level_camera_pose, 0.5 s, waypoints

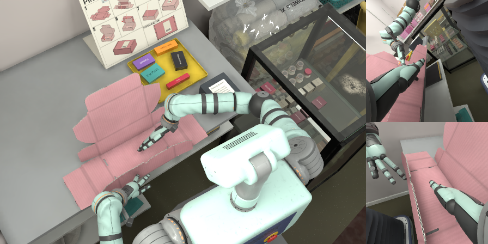R 23 1453 675, 25 76 -60, -91 39 11, 23, tips 46 88 62, 22 121 81, 6 126 89. L -68 1460 513, 6 99 10, -51 12 -85, 13, tips 47 -87 63, 22 -121 81, -13 -104 102. Base. Camera 2340, 6 87 48, 100 -7 0
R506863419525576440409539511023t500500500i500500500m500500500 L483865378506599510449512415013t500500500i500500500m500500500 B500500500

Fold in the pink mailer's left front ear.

R507866418532572438412546509008t501500501m487476516 L487868372509599512447515416023m513478487
